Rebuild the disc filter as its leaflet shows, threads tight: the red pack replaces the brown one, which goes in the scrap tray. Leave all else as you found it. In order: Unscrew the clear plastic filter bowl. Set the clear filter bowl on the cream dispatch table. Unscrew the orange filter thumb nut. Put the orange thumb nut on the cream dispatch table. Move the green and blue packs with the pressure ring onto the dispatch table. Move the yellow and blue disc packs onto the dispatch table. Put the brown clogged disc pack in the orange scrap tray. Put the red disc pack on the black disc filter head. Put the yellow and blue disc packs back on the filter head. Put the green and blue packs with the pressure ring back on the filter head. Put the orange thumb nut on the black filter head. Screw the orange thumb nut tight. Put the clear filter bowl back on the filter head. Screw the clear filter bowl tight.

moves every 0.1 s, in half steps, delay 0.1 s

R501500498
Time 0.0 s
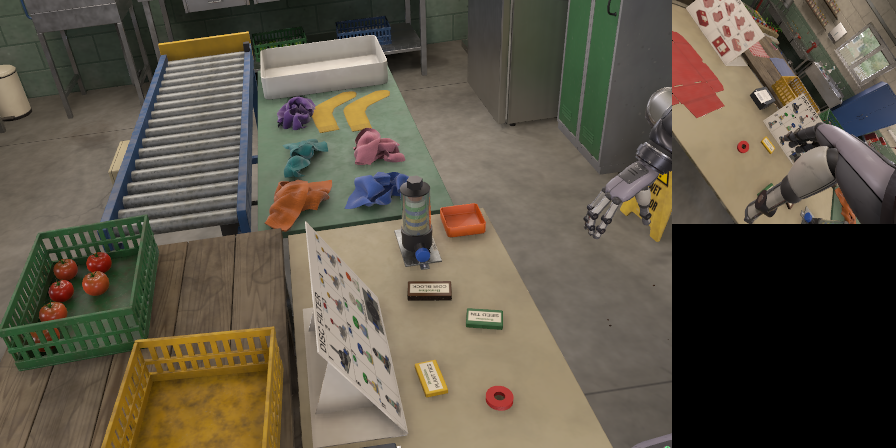C535 R612678486500600500403500477080t513490603i518589604m503590605r489590602e660661557

R501494498
R501482498e500484500
R501464498e500466500
R503446497e501450498
R503436497e501444496
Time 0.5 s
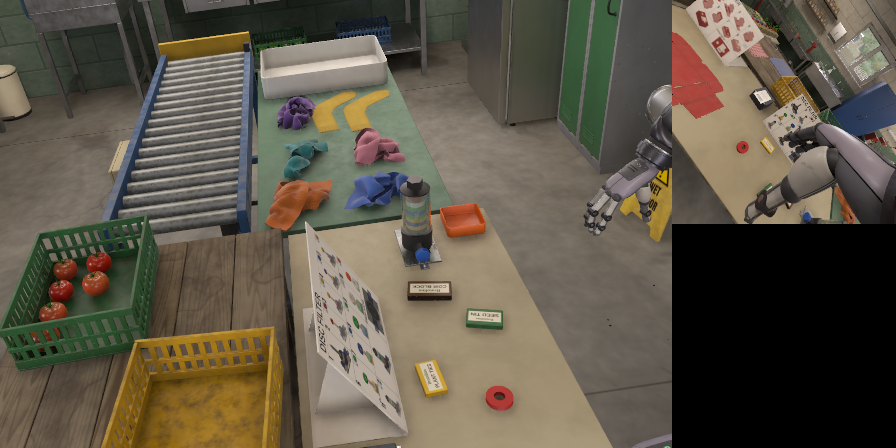C535 R612675486500600500403500477080t513490603i518589604m503590605r489590602e660659557

R503436497e501442496
R501438498e500442497
R501442498e500442500
R501440498e500442500
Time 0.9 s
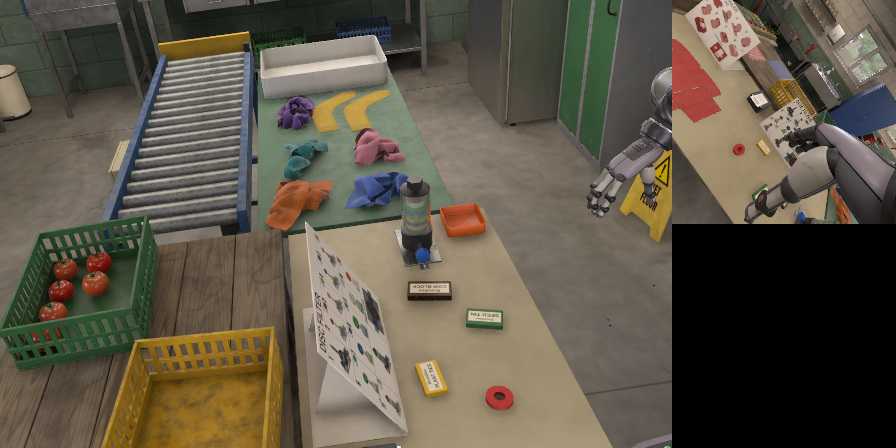C535 R612666485500600500403500477080t513490603i518589604m503590605r489590602e661650557

R501442498e500442500
R501450498e499444504
R501466498e498456506
hold
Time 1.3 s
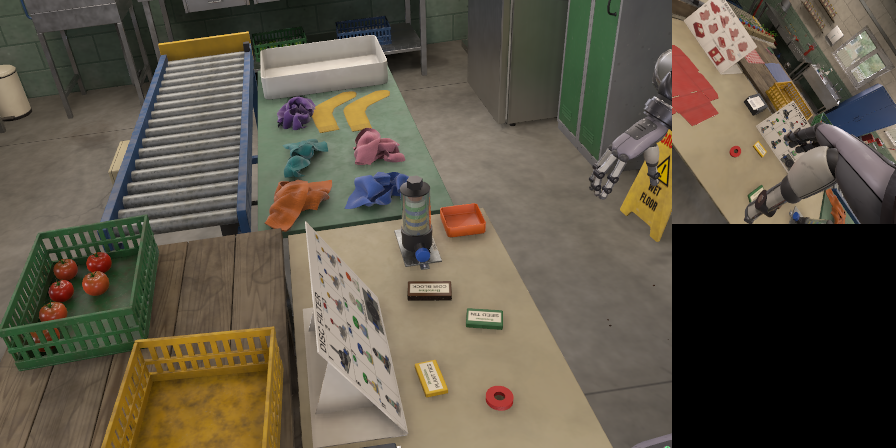C535 R612656486500600500403500477080t513490603i518589604m503590605r489590602e661641557

hold
hold
hold
hold
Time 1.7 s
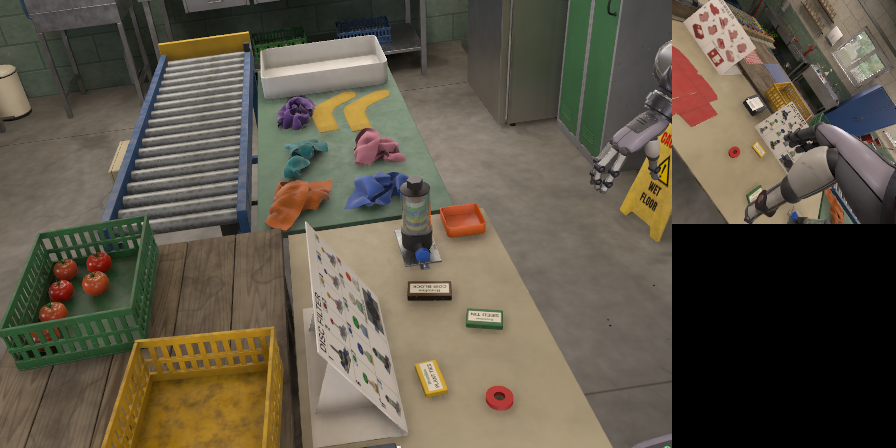C535 R612654486500600500403500477080t513490603i518589604m503590605r489590602e660637557

B502498499
B508491497
B515483494
B523474492
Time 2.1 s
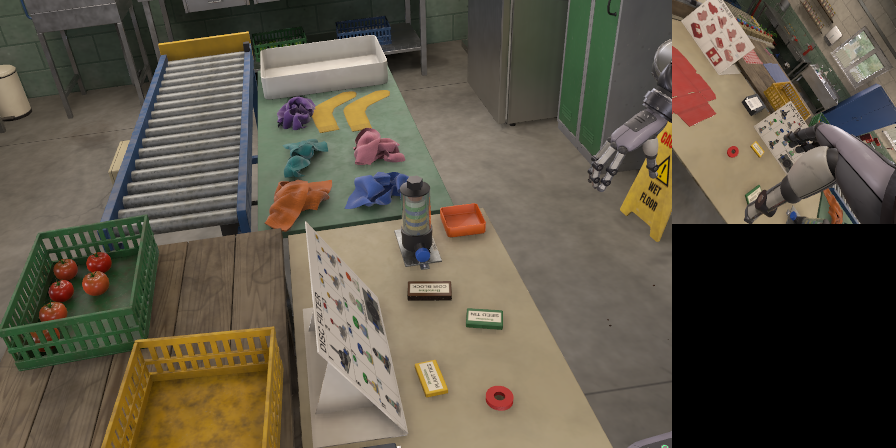C535 R611654487500600500403500478080t513490603i518589604m503590605r489590602e659637559

B529467489
B534461487
B538457486
B541453485
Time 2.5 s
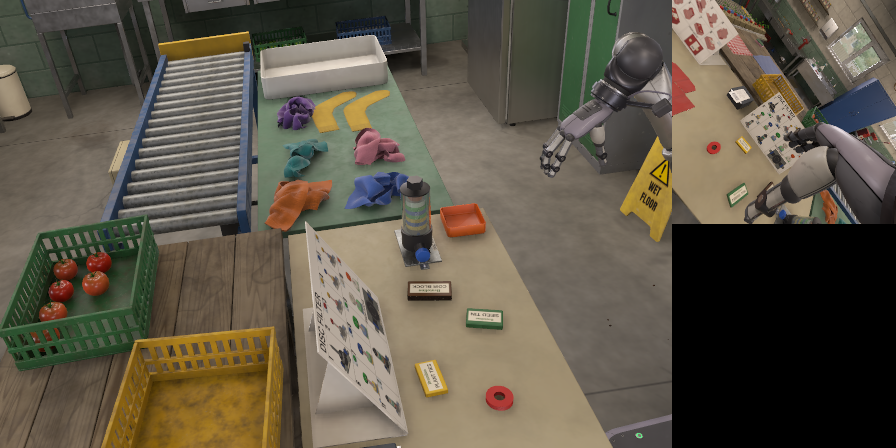C535 R593654504500600500402500481080t513490603i518589604m503590605r489590602e646637572

B542451484
B543451483
B542453484
B539456485
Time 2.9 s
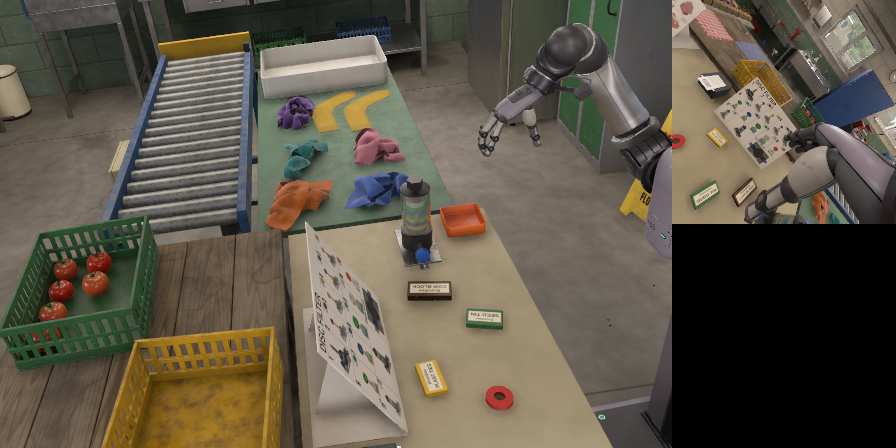C535 R569654528500600500401500486080t513490603i518589604m503590605r489590602e626637592

B534460487
B529466489
B524473491
B518481493
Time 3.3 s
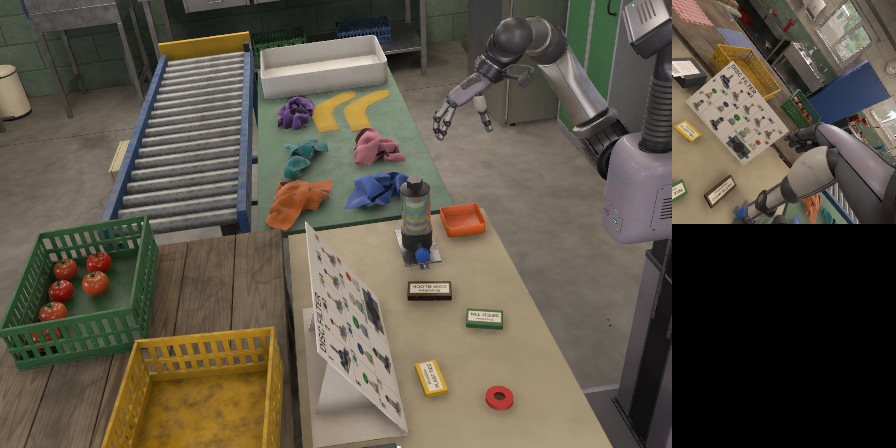C535 R552654547500600500401500490080t513490603i518589604m503590605r489590602e610637610

B510489496
hold
hold
hold
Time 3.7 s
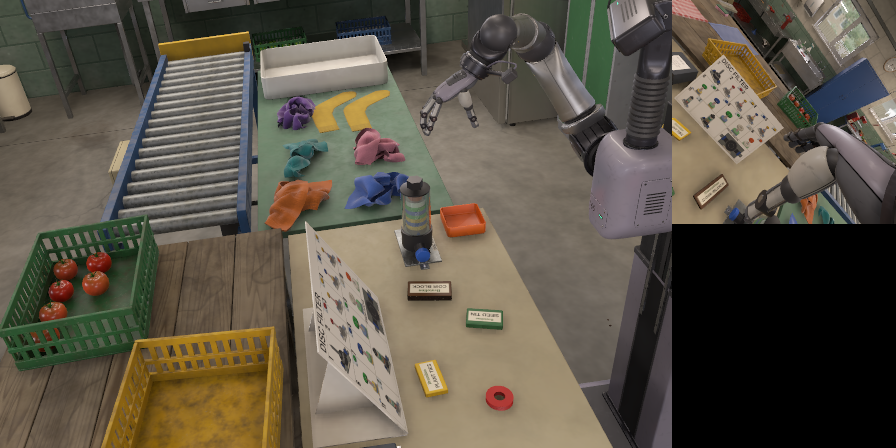C535 R548654551500600500400500491080t513490603i518589604m503590605r489590602e606637615

hold
hold
R498500499
Rr500496501
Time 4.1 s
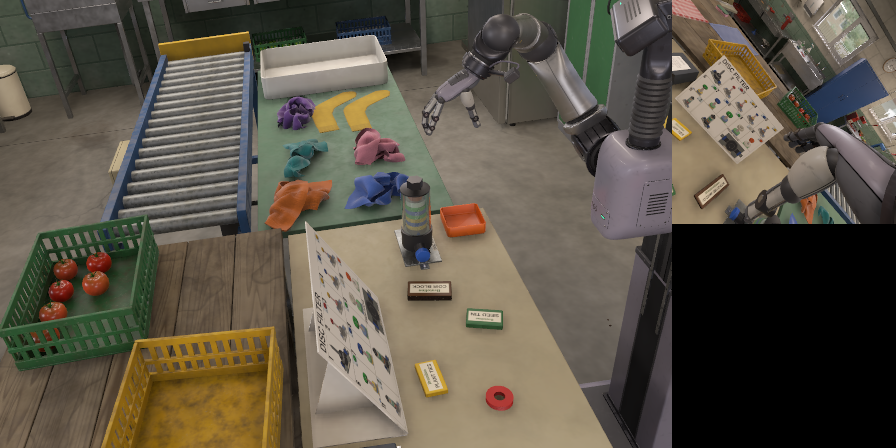C535 R548654551500600500400500491080t513490603i518589604m503590605r489590602e606637615

R504498495i501500500m501500500r500476499
Ri502500500r501450481
Rm502500500r502451459
Rr503472456
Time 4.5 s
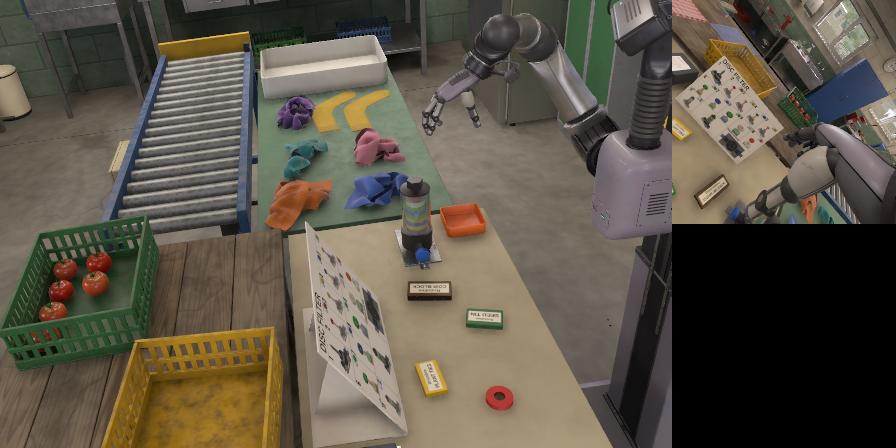C535 R548654551500600500400500491080t513490603i519589604m504590605r489549593e606637615

hold
Rr500500491
Rr500500497
hold
R497498497499502502500
R490496497495506506500
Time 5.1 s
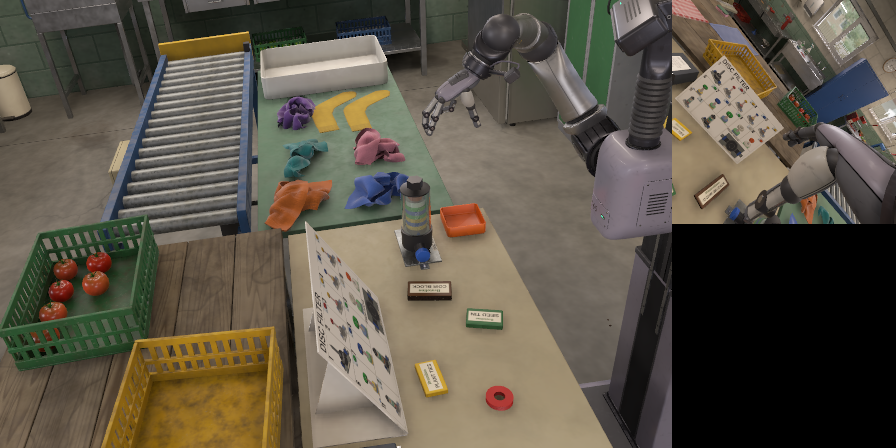C535 R548654551500600500400500491080t513489603i520589604m505590605r492533556e606637615

R478494495491510511500
R467490494485516516500
R454486494480520522500
R442482492473526527500
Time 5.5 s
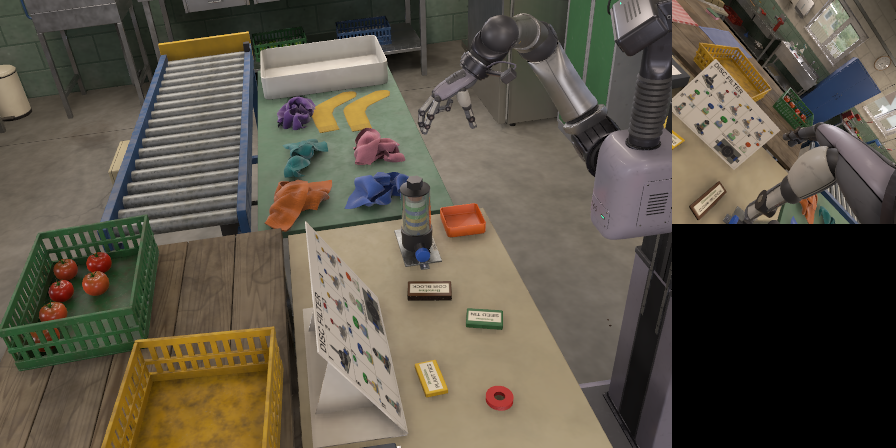C535 R545653550495600495400495495080t513489603i520589604m505590605r492533555e606637615

R432476492469528532500
R425470491463530537500
R419462492458528543500
R418454490451526548500
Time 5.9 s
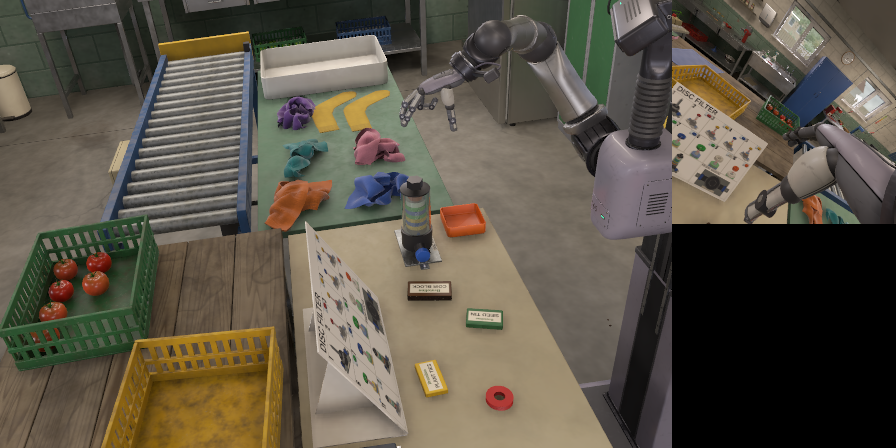C535 R534650549478596481403480513080t513489603i520589604m505590605r492533555e605638615

R419448489447522550500
R423442487441514550500
R430438482439506551500e496504502
R439438477437496549500e496504502
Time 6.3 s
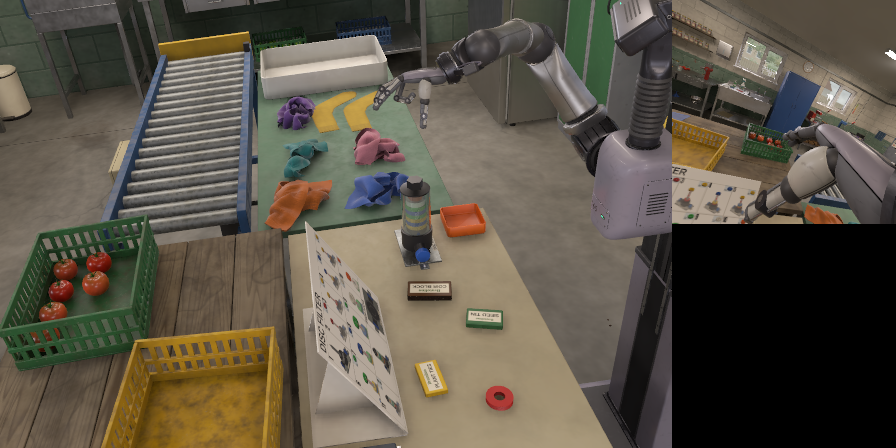C535 R520641546451578461414462533080t513489603i520589604m505590605r492533555e604638615

R451440468438484545500e496502499
R466450462440472539500e494504501
R480462455443462529500e493504499
R492482450448452517500e492506501
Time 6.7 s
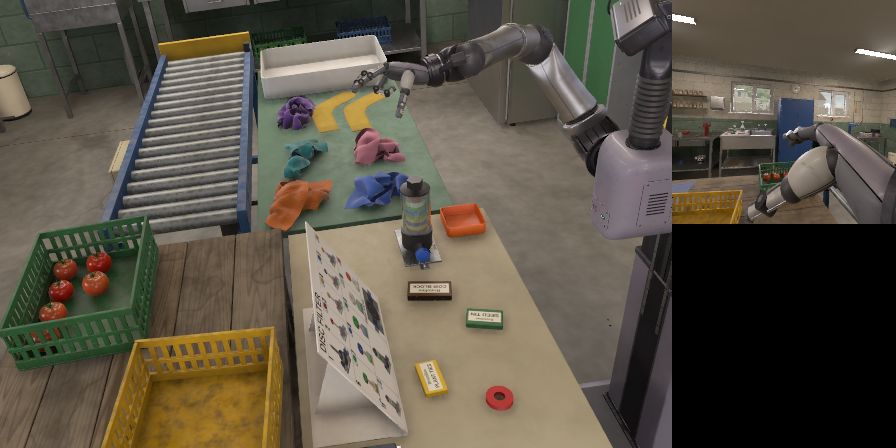C535 R510630541438545436422455543080t513489603i520589604m505590605r492533555e603639615

R506502445456444503500e490506500
R516528446466438488500e488508498
R523556449475436470500e488508498
R527584460486438453500e488508498
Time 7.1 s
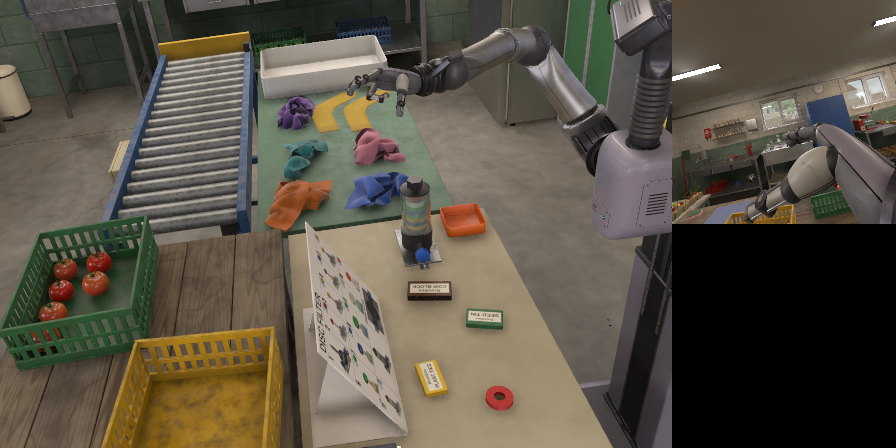C535 R510629533458522412413461531080t513489603i520589604m505590605r492533555e602640615

R530608473496444438500e487508497
R530634491509454422500e487508497
R528652513522468410500e488508496
R527664537534484401500e488508496
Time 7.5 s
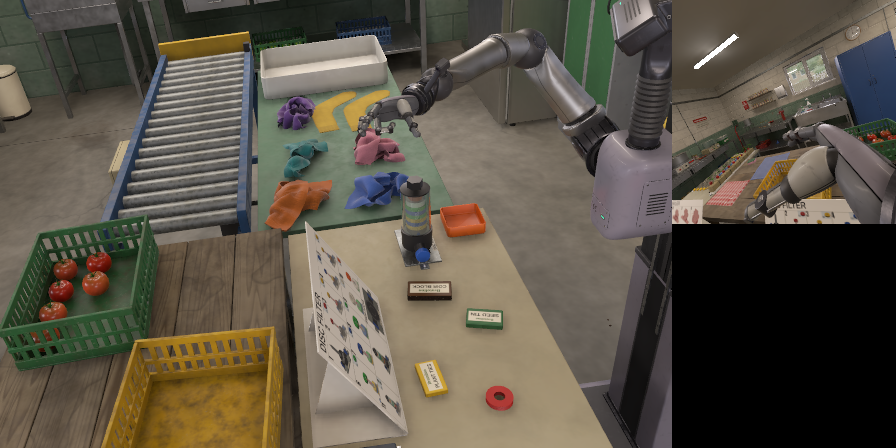C535 R516644527496524403401490502080t513489603i520589604m505590605r492533555e600641615

R525670561543502396500e488506496
R523672586551518395500e489506494
R522664610559536398500e489506494
R523652631564550405500e489508494
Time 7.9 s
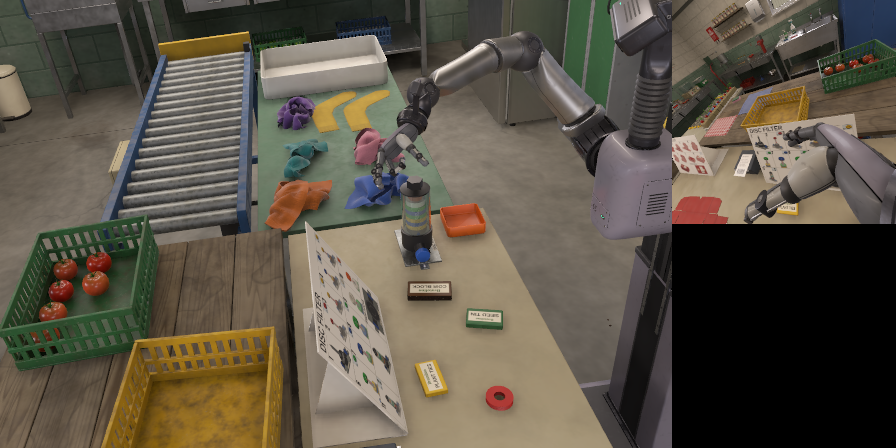C535 R520672535518540410410544501080t513489603i520589604m505590605r492533555e598642614

R523634647570562413500e489508494
R525616657574572424500e489506494
R526594662576578435500e489506494
R527572663577580449500e491506495
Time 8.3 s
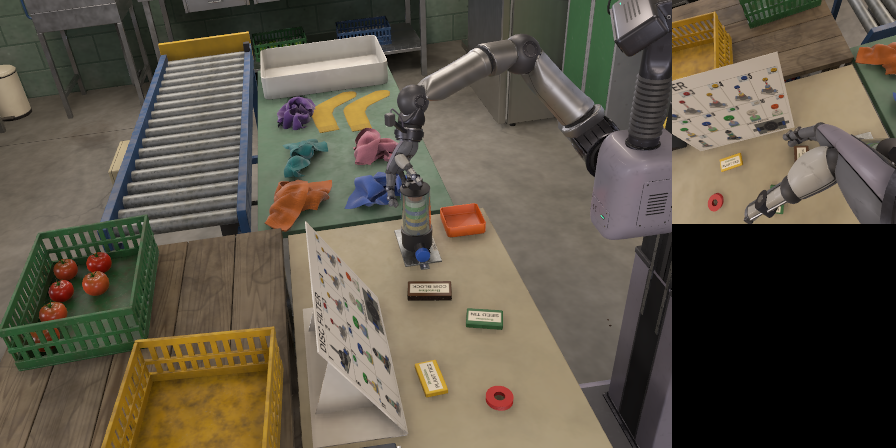C535 R523696558518562423448572546080t513489603i520589604m505590605r492533555e597644614

R530550660577580459500e493506497
R531530653576576469500e494506495
R531514640572572478500e494504495
R528502625568566486500e494504495
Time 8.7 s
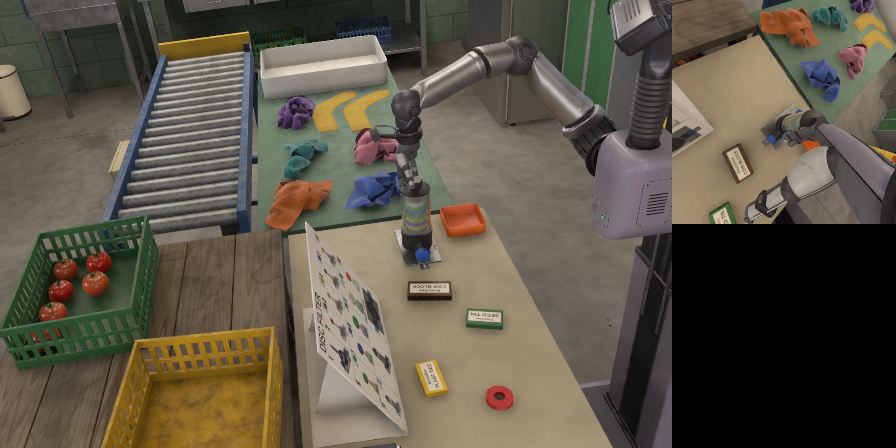C535 R527707586509586449495551586080t513489603i520589604m505590605r492533555e595645614

R529492608562558491500e494504495
R525486590555550496500e495504496
R522484574547542499500e495502496
R518484558538534500500e497502497
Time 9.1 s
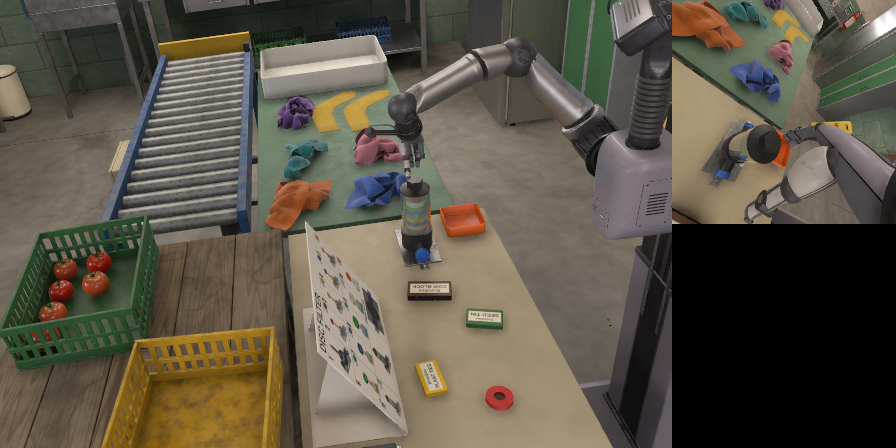C535 R531707606502598480529518594080t513489603i520589604m505590605r492533555e595645613

R514486540528524500500e497502497
R510490526518516499500e498502499
hold
hold
